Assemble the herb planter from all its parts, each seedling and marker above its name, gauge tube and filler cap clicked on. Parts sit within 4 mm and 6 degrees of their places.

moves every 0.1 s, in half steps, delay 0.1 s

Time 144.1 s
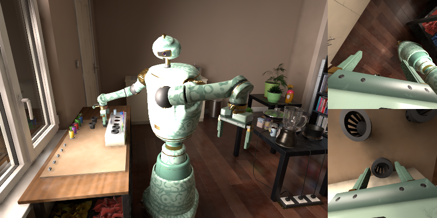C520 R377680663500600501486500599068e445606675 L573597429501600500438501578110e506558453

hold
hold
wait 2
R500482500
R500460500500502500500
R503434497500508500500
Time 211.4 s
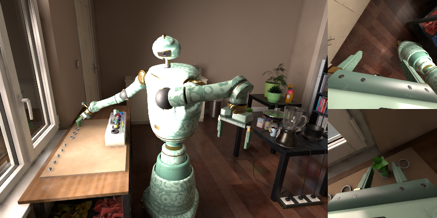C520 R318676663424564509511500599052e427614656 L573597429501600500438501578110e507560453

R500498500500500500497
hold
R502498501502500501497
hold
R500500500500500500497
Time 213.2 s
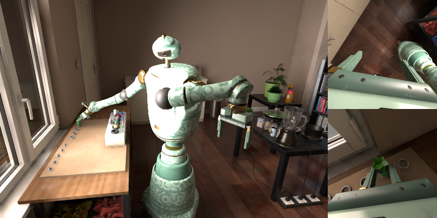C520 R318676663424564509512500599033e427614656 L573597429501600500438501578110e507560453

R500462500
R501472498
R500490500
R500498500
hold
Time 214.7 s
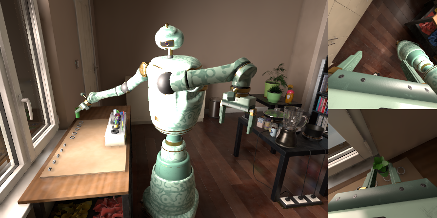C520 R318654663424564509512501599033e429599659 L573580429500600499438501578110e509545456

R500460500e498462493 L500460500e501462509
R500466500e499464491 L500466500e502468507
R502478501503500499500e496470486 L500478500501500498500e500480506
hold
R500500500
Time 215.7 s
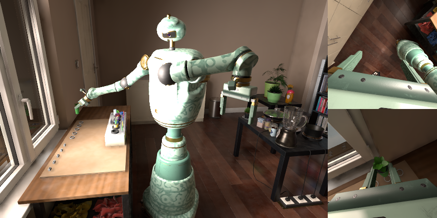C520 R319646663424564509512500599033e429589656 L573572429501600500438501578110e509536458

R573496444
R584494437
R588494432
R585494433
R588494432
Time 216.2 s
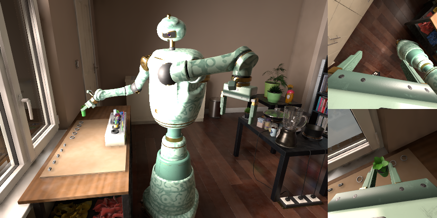C520 R340645646424564510512500599033e449600662 L573572429501600500438501578110e509536458

R587492434
R588492432
R588492430
R588494432
R588494432e569522470
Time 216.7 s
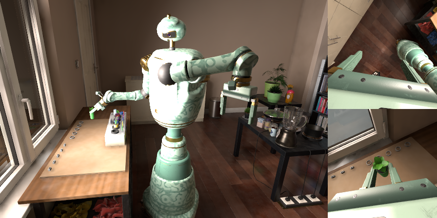C520 R364643629424564510512499599033e469610656 L573572429501600500438501578110e509536458

R586494432
R588496430498498499500
R588496432
R588496430e569508457
R588498432e568502459
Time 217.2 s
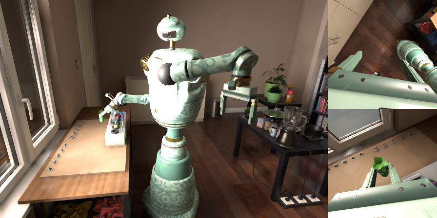C520 R388642611424564509512500599033e488615646 L573572429501600500438501578110e509536458

R588500432e568498459
R586506432e568492461
R582512437e562488466
R563522449e545488477
R543528466e527492488
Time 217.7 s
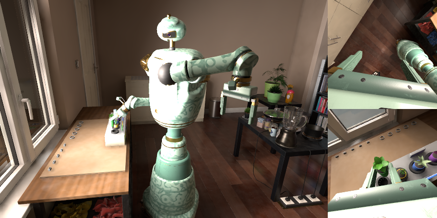C520 R411644593424564509512500599033e507614636 L573572429501600500438501578110e509536458

R522520484
hold
hold
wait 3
R497498501
hold
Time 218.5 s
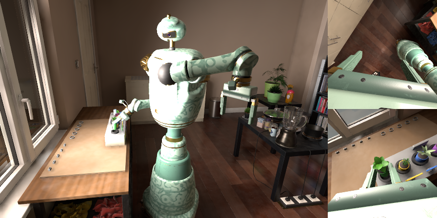C520 R416647590424564509512500599033e510612634 L573572429501600500438501578110e509536458

hold
hold
R503520499499500496500
R501542498497500491500
R501552498499500491500
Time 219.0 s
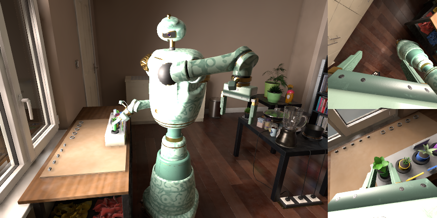C520 R415650590425566508512500599033e510613634 L573572429501600500438501578110e509536458

R500552500
R500542500
R502530501500500500529
R502514501
hold
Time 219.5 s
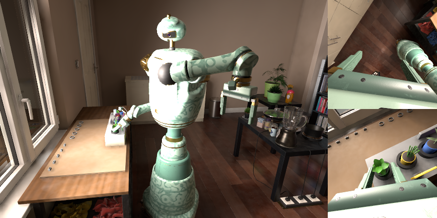C520 R415661589427568509512500599061e508614634 L573572429501600500438501578110e509536458

hold
hold
hold
hold
hold
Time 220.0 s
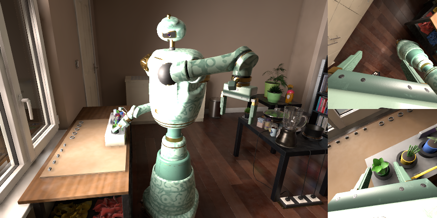C520 R415661589427568508512500599062e508614634 L573572429501600500438501578110e509536458

hold
hold
hold
hold
R500476500e500498506
R500450500e505498504
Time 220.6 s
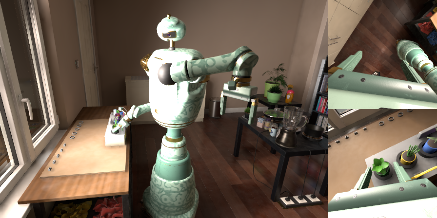C520 R415661589427568508512500599062e508614634 L573572429501600500438501578110e509536458

R499432502e510498495
R501426503500500500523e514496490
R518440504e522490497
R534466505499502502526e525486514
R540486505e525484521
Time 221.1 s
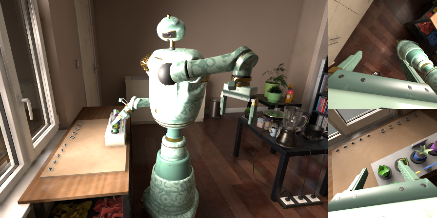C520 R418644590427568508512500599090e511612633 L573572429501600500438501578110e509536458

R534498505500500500500
R520502502
hold
hold
hold
R500496500 L500494500
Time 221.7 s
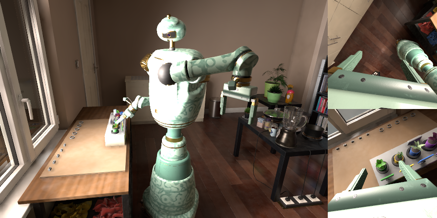C520 R424644591427568508512501599090e516609637 L573572429501600500438501578110e509536458

R500482500e500484500 L500482500e503482503
R500464500e500466500 L502464501e504464506
R499452502e502458501 L501452503e504454506
R501448503e503460497 L501448503e504450506
R500452500e503462497 L500452500e504454506
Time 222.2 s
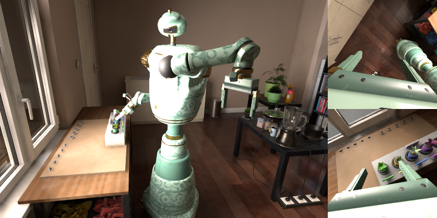C520 R424635591427568508512501599090e516603637 L573563429501600500438501578110e510529459

R500456500e501462498 L498456499e503458505
R500464500e499462502 L498464499e503466505
R500480500e497468503 L500478500e501480503
L500494500
hold
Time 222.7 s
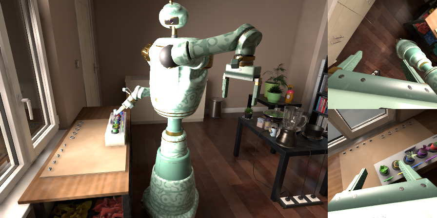C520 R424626591427568508512501599090e516593636 L573554429501600500438501578110e510518460

hold
hold
hold
hold
hold
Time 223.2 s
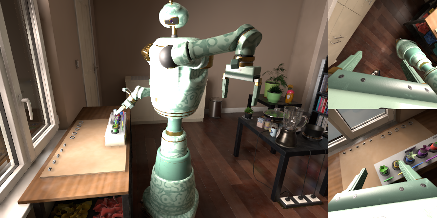C520 R424626591427568508512501599090e516593637 L573555429501600500438501578110e510519460

hold
hold
hold
hold
hold
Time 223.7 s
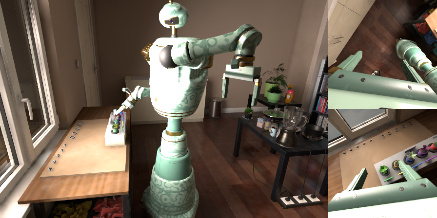C520 R424626591427568508512501599090e516593637 L573555429501600500438501578110e510519460

done
